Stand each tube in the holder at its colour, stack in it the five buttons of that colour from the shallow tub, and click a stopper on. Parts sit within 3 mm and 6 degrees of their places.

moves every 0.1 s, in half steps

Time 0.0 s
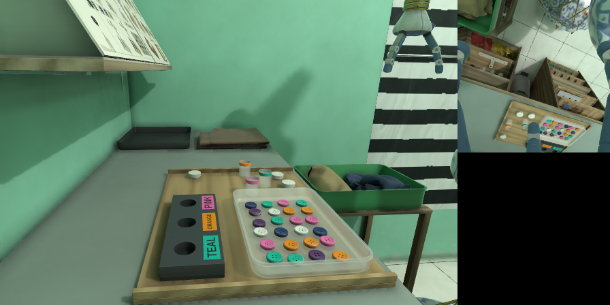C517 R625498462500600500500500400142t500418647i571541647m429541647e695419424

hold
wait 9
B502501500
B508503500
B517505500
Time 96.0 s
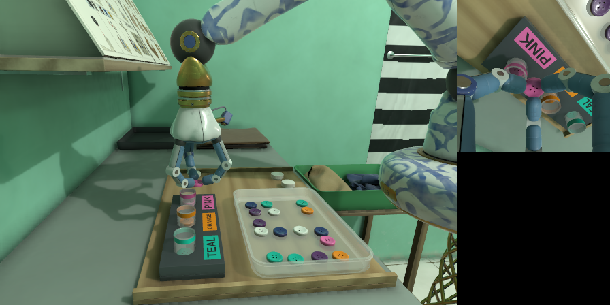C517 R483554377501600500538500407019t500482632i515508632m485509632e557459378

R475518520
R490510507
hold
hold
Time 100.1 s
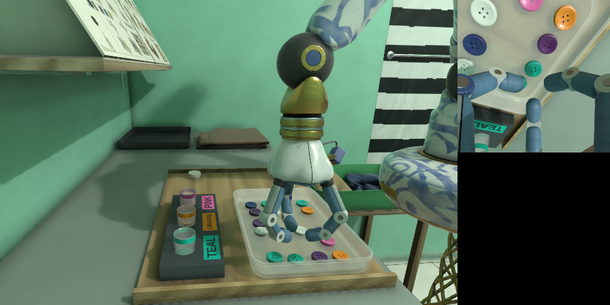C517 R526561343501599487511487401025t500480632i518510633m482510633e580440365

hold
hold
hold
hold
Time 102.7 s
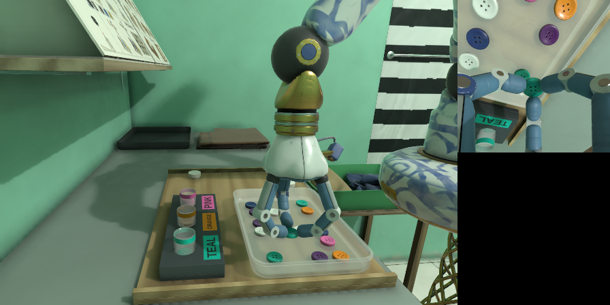C517 R521557343501599489504489401019t500482632i515508632m485509633e580441364

R404480499509518499500
R394492499509518499500
R392494500508518501500
R392494500508518501500
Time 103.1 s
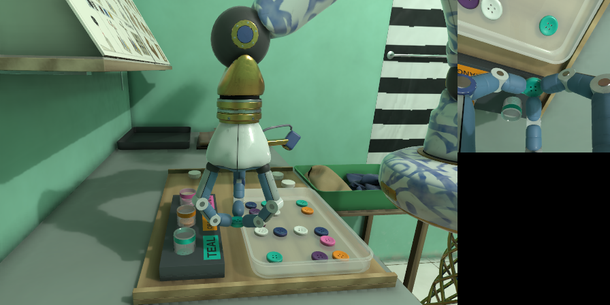C517 R503554343501600495493495400019t500482632i515508632m485509633e570453360

R400496500508518501500
R427508500504514502500
R456518499501508502500
R480514499
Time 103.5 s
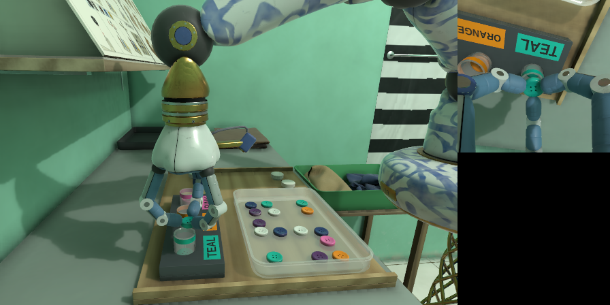C517 R485555343501600499482500402019t500482632i515508632m485509632e560468360

hold
R498500501500500503500
R500498500
hold
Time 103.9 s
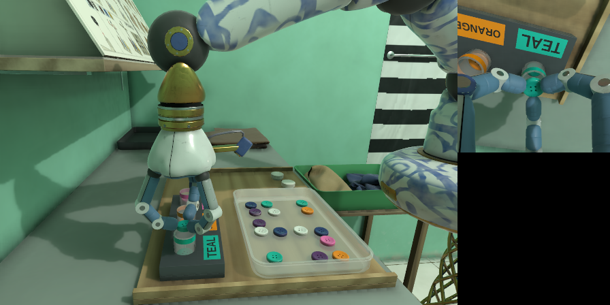C517 R484556343500600499482500402019t500482632i515508632m485509632e559469360

hold
R500508500
R500518500
hold
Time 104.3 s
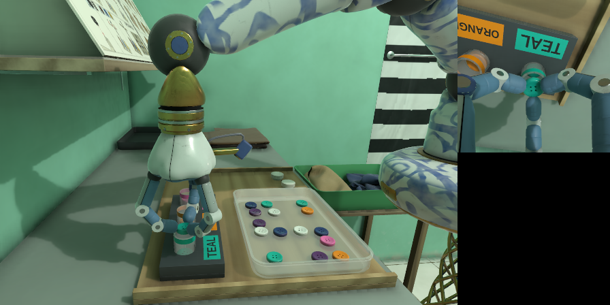C517 R484558343500600499482500402019t500482632i515508632m485509632e559469360

Rt500503498i496497498m504497498
R500500500
hold
Rt500501500i502501499m498501499
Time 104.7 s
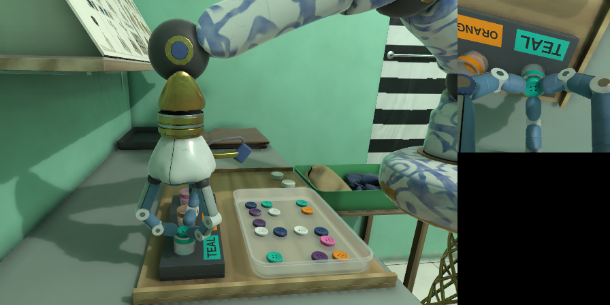C517 R484559342500600499482499402019t500482632i515508633m485508633e559470360

Rt500501500
Rt500501500i503502501m497502501
Rt500499500i503502502m497502502
Rt500499500i503502502m497502502
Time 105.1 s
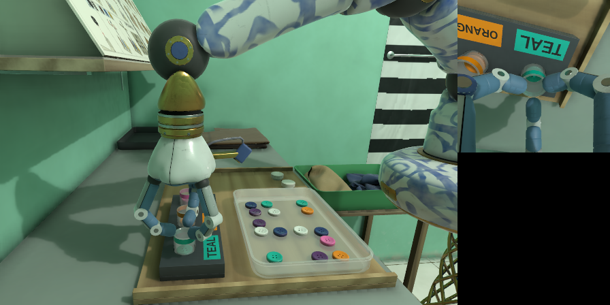C517 R484559342500600499482499402023t500483632i518510633m482510633e559470360

Ri503502502m497502502
Ri503502502m497502502
Ri503502502m497502502
Ri503502502m497502502
Ri504502502m496502502
hold
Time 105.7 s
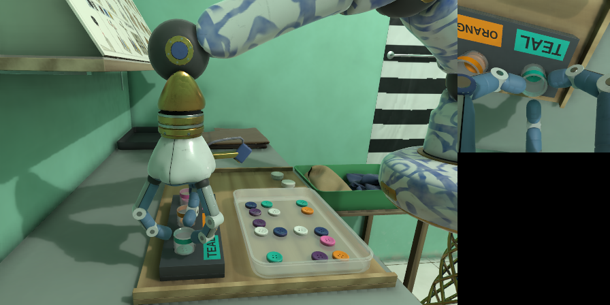C517 R484559342500600499482499402032t500482632i523513637m477513637e559470360

Ri504502501m496502501
Ri504502501m496502501
R503498500t500498501i505503498m495503498
R512488504500502500500i499500495m501499495
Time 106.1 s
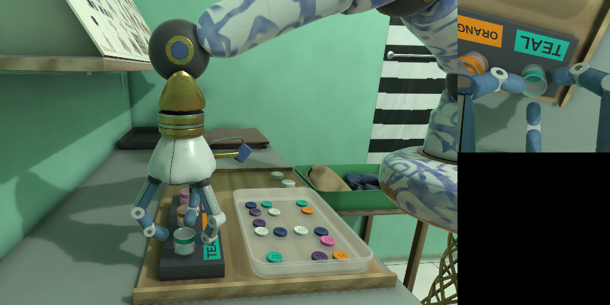C517 R484559343500600499482499402037t500482632i527515637m473515637e559470360

R528480505500506500500i495497495m506497495
R558484513500510500500i493496497m508496497e544440486
R588496517500512500500
R603502521502514499500i495497500m505497500
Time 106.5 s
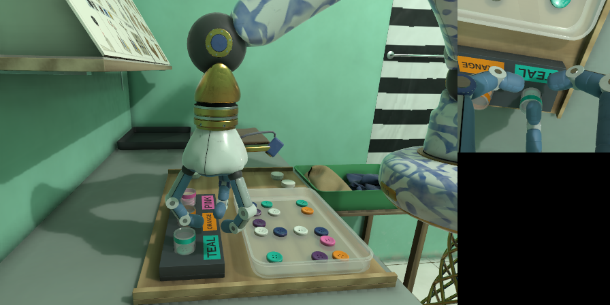C517 R498556345499600499475499403029t500480633i521512632m480512633e567458358

R607502523502514499500t500498499i499500499m501499499
R607504523500514497500t500501498i497498498m503498498
R608504522500514497500t500499500i499500500m501499500e563444502
R605504521502514499500t500501499i497498499m503498499e561450503
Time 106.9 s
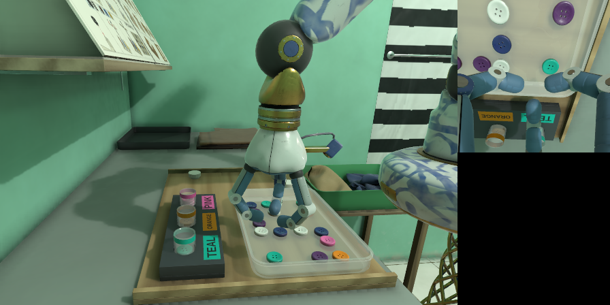C517 R517557350499600499466499406026t500480632i519511631m482510631e580444359

R605504521502514499500t500502500i496498499m504498499e559454507
R603506521500514497500t500499500i500500501m500500501e552458512
R597510520500514497500t500502500i498499500m502499500e545466512
R566520514502510499500t500499501i501501501m498501501
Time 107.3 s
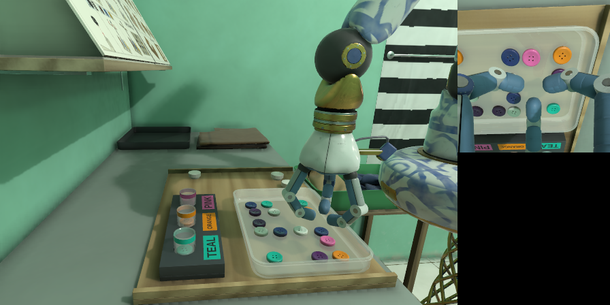C517 R540559355499600500456499410022t500480632i516510632m484509632e592435361

R533526509502506499500m499501501
R508522501
R503510500i501500501
hold
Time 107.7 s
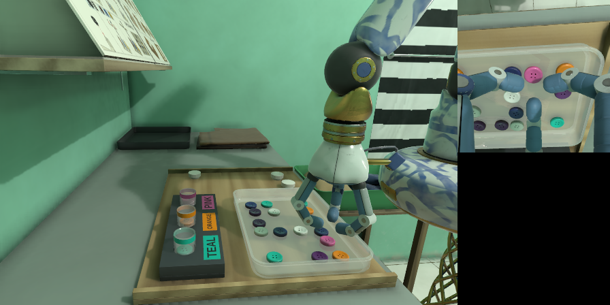C517 R543563355500600500454500411024t500480632i517510632m483510633e592435360

hold
hold
R500518497
R502536496
R500540497
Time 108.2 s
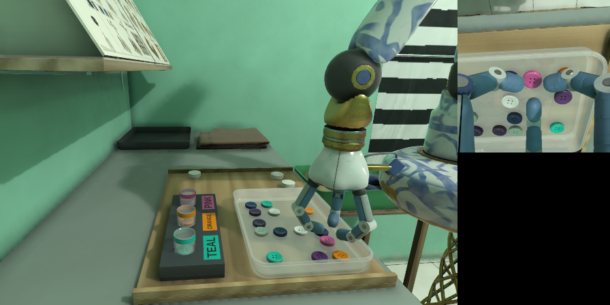C517 R543566355500600500454500411024t500480632i518510633m483510633e590437359

R500530500
R501518502
hold
hold
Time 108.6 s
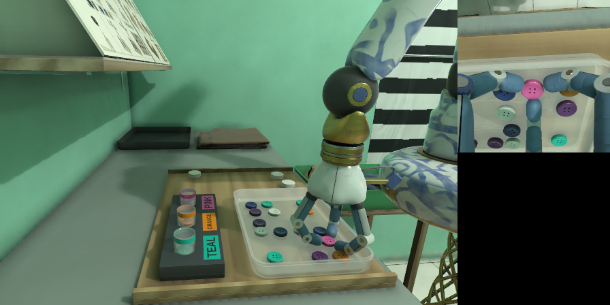C517 R543570355500600500454500411024t500480632i518510633m483510633e587439358

R500500500
Rt500503500i497499500m502498500
Rt500505500i496498500m504497500
Ri496498500
Rt500499500i496497500m499500500
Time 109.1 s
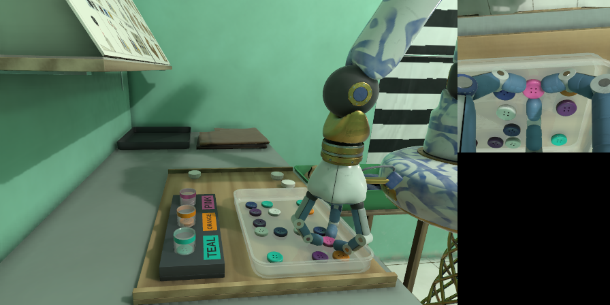C517 R543570355500600500454500411020t500482633i515509633m484510633e587439358

Rt500501499i498499498m503498498
Rt500503497i495497496m505496496
R500500500i497498497
R500492500t500503499i498499499m504498498
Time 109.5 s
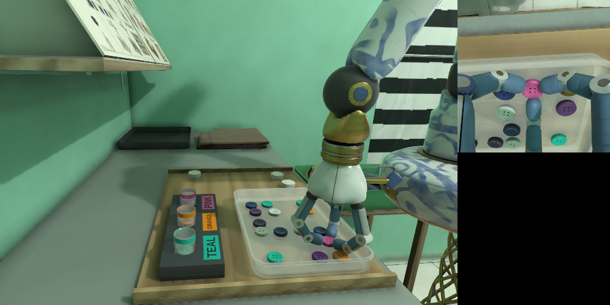C517 R543570355500600500454500411019t500482632i514508632m484509632e587439358

R500480500
R500462500i497499498
R497446502
R476440512i497498498
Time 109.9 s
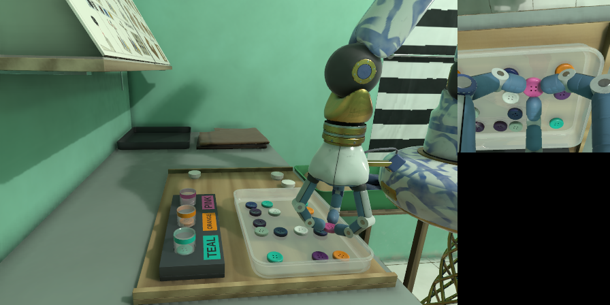C517 R542562355500600500454500411019t500482633i515509632m485509632e591435361

R451442520e506490515
R423462530499498498500t500502498m503498498e474510508
R406484537t500503498i496497498m504497498
R396496544i497498498m503498498
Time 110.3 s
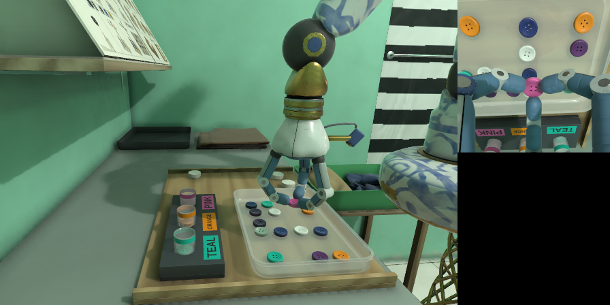C517 R526555361501600499455500411019t500482633i515509633m485509632e587436363

R396496544t500502499m502498499
R396496544501498502500
R395496542t500503498m503498498
R395496542e437552515
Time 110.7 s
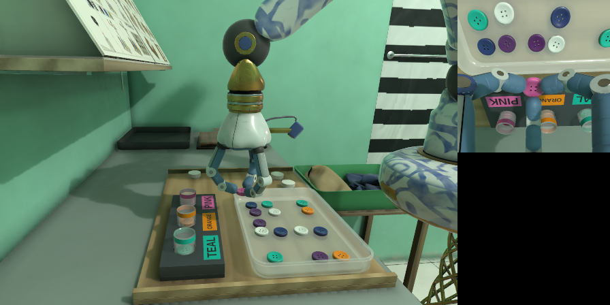C517 R504554370501600500456500410019t500482633i514509632m485509633e573446366

R398496542i496497498m504498498e438558519
R399496541e436562528
R406498540500498503500i496497497e440564533
R430508529m504497498
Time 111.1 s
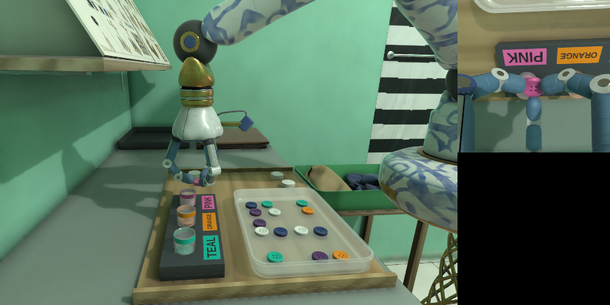C517 R486553378501600500456500410019t500482632i515508633m485509633e559459372

R457518515
R480516507
Rt500502498i498498498m502498498
hold
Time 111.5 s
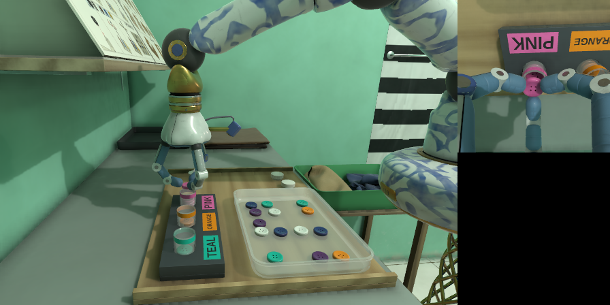C517 R480556380500600500457500410019t500482633i515508632m485508633e555464374

hold
hold
R499508498
R498516497
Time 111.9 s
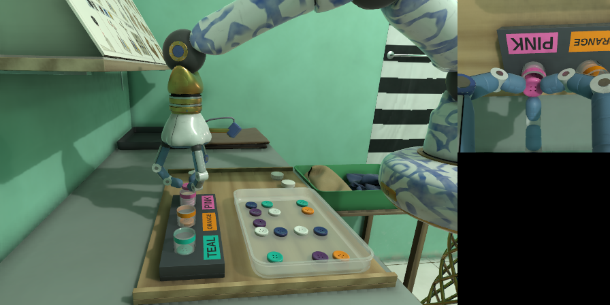C517 R480557380500600500457500410019t500482632i515508632m485508632e555464374

R498514497
hold
hold
hold
Rt499500500i502501499m498501499
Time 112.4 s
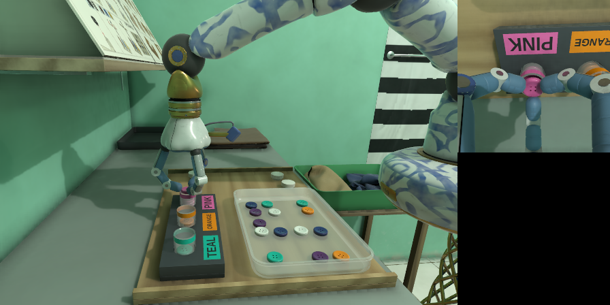C517 R479559379500600500457500410019t500482632i515508632m485508632e555466374

hold
Ri503502502m497502502
Ri503502502m497502502
Ri503502502m497502502
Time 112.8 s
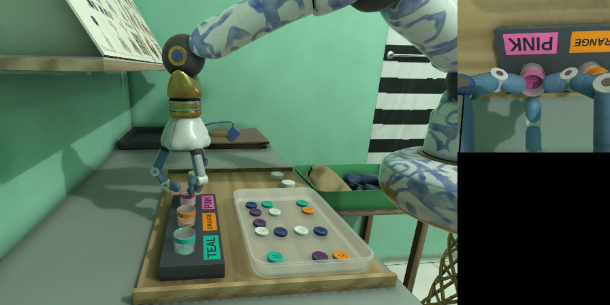C517 R479559379500600500457500410023t500482632i517510633m482510633e555466374

Ri503502502m497502502
Ri503502502m497502502
Ri503502502m497502502
Ri503502502m497502502
Ri504502502m497502502
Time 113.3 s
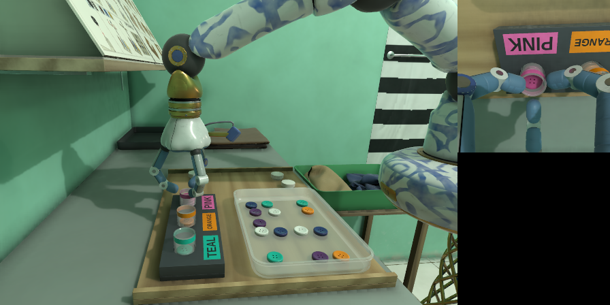C517 R479559379500600500457500410029t500482632i521512635m478512636e555466374

Rm496502502
Ri504502501m496502501
R503498500t500498501i494497496m506497496
R513488501
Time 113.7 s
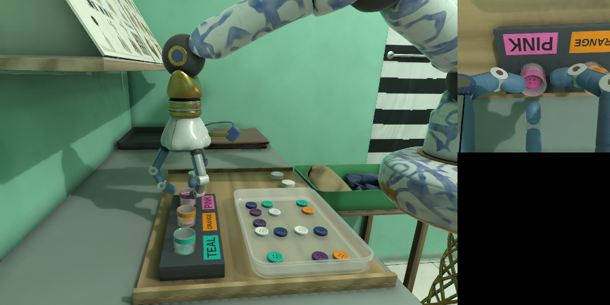C517 R480559379500600500457500410034t500481632i524514636m475514637e555465374

R528476502500500497500m507496496
R560480502501500494500
R590494503501498494500
R607502503501498494500
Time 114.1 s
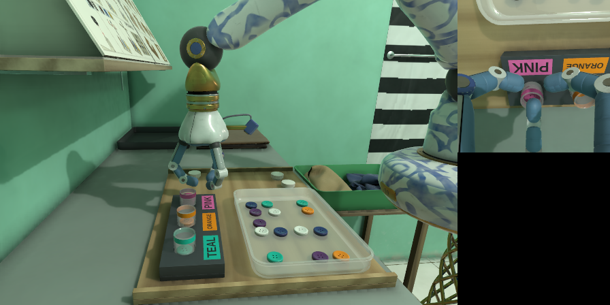C517 R491556380502600500457501410025t500480633i518510633m482510633e562455372

R610504503501498492500e554442486
R610504503501500492500e551448489
R610506503501498492500e551450493
R611504505501498492500e550454499
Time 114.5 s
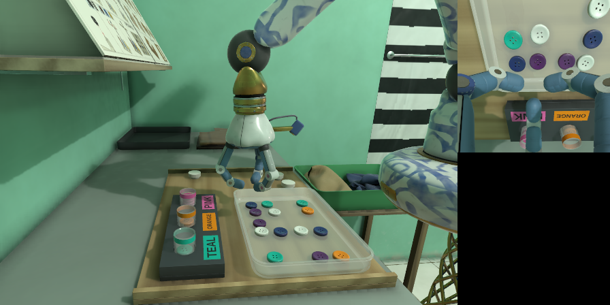C517 R514557381506600501458503409025t500480633i518510633m482510633e573443370

R610504503501498492500e550460502
R607506503501500492500e548462505
R601510505501500492500e541470506
R568520503500500493500e517488500
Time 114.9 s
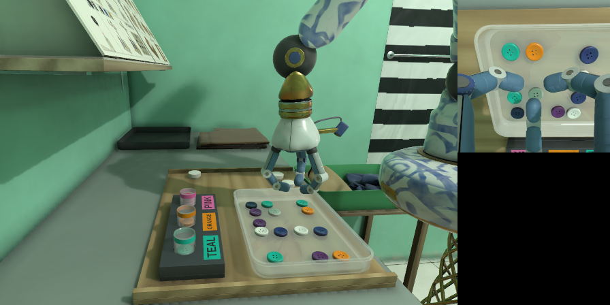C517 R534558381510599501459505409025t500480633i518510633m482510633e583435371

R536528502
R513522501
R503510500
hold
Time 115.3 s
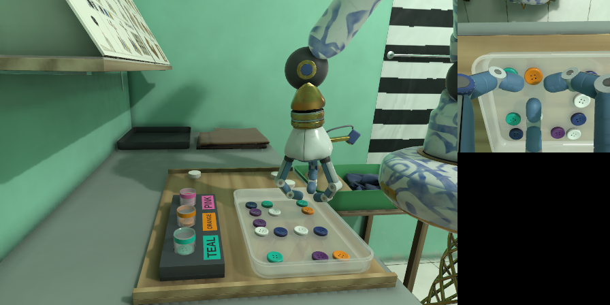C517 R541562382513599501459506409025t500480633i518510633m482510633e582436371

R500500500
hold
hold
R502518499
R503536498500498500500
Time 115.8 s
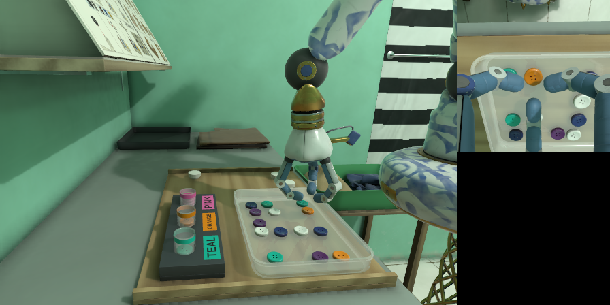C517 R541563382513599501459506409025t500480633i518510633m482510633e582436371

R502542499
R502532499
R500518500500500500500
hold
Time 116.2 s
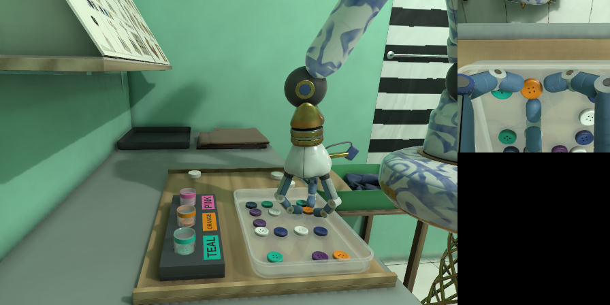C517 R542570381513599502460507409025t500480633i518510633m482510632e577440370

hold
hold
hold
Rt500504500i496497500m503498501
hold
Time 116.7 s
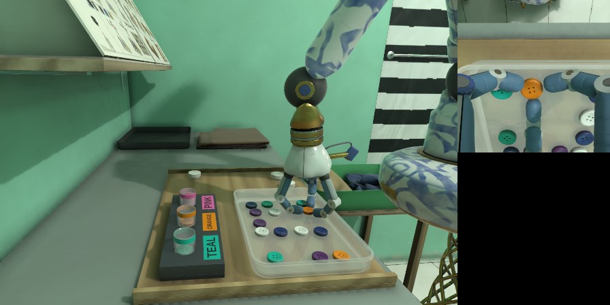C517 R541570381513599502460507409023t500480633i517510633m483510632e577440370

Rt500502500i496497500m503498501
Rt500498500i495497500m499501501
Rt500502498i497499498m502499499
Rt500504497i496498496m504497497
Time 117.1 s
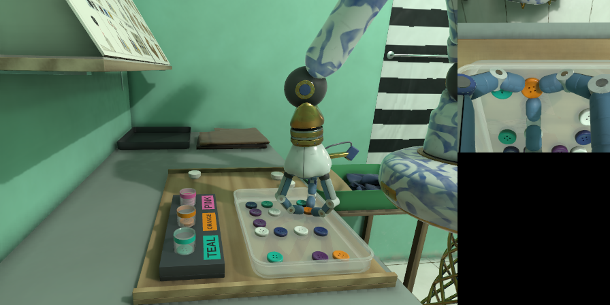C517 R541570381513599501460507409019t500481633i514507633m484509632e577440370

R501498502i497499497m505497497
R501490502
R500474500
R500456500
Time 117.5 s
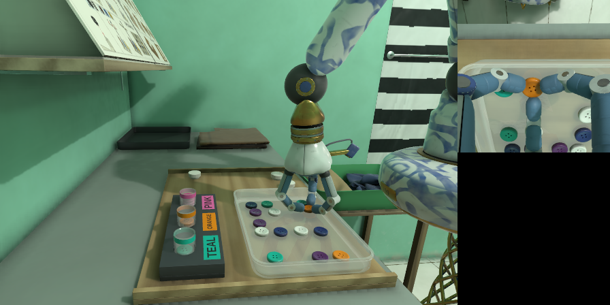C517 R542568381513599502460507409019t500481633i514508632m485509632e579439370

R490444497
R473438492500500503500
R446450482501500504500
R422470472499500506500e483518480
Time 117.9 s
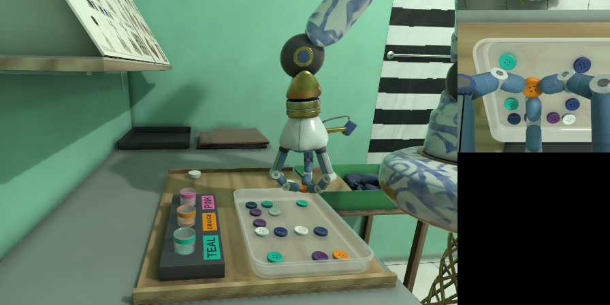C517 R536556379511599501460506409019t500481633i514508632m485509632e584434372

R404490467499500506500
R398496466499500506500
R399496468500500507500
R398496466500500507500
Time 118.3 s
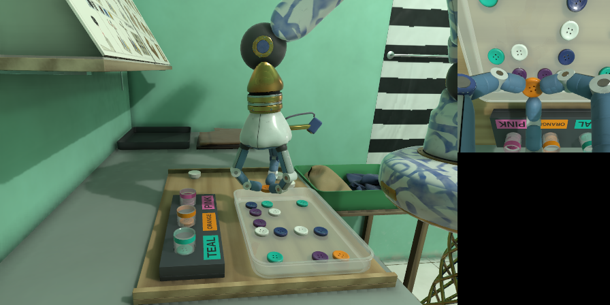C517 R516554373508600501459504409019t500481633i514508632m485509632e575443367

R400496465499500508500
R398496466497500507500
R399496468497500507500e451564493
R401498467499500508500
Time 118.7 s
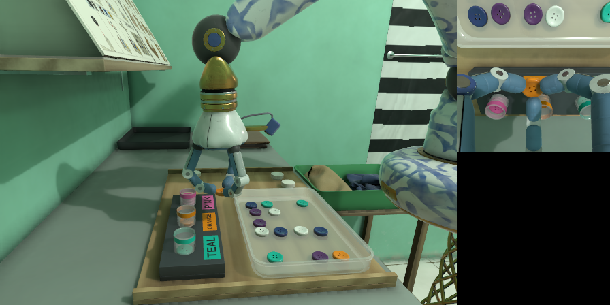C517 R494553365504600501459502409019t500481633i514508632m485509632e565455365

R419504472
R447516484499500506500
R473518492
R489510495
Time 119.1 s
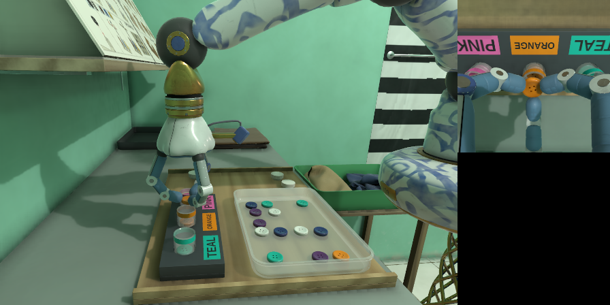C517 R483555361501600501459501409019t500482633i514508632m485509632e558465365

R497504500
hold
R500500500498500501500
hold
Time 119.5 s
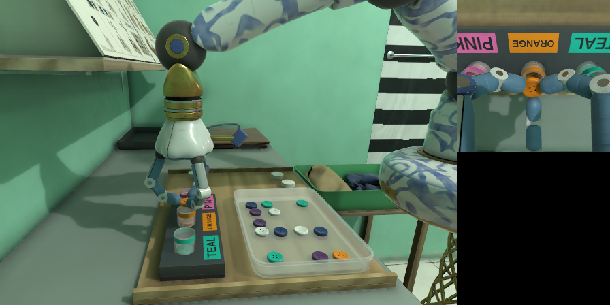C517 R482556361500600500459500409019t500481633i514508632m485509632e558466365

hold
R500510500
R500518500
R500514500
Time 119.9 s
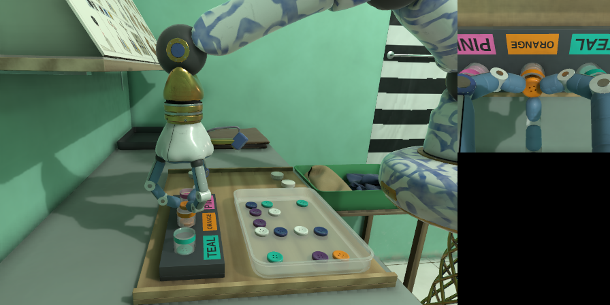C517 R482558361500600500459500409019t500481633i514508632m485509632e558466365

Rt500503499i497497498m504496497
hold
hold
Rt500500499i501501499m499501499
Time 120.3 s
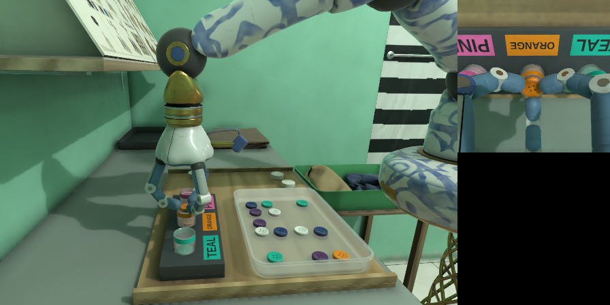C517 R482559361500600500459500409019t500481633i514507632m485508632e557467365

hold
Ri503503502m497503502
Ri503503502m497503502
Ri503502502m497502502
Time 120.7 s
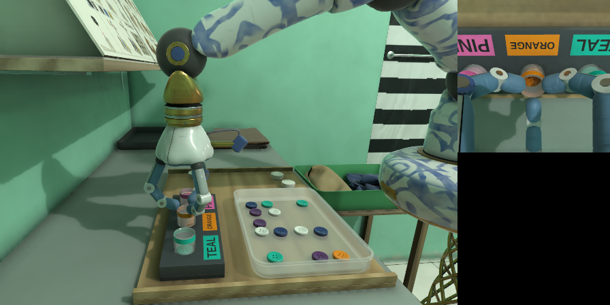C517 R482559361500600500459500409022t500481632i516510633m483510633e557467365

Ri503502502m497502502
Ri504502502m496502502
Rt500500501
Ri504502502m496502502
